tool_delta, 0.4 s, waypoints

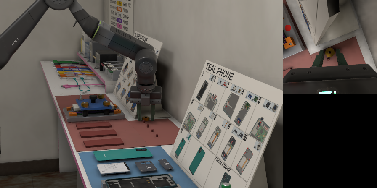R 23 482 1664, 1 95 31, 100 0 -5, 36. Base. Camera 498, 0 23 97, 100 -1 0

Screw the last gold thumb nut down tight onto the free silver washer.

R500500500501500500464 B500500500
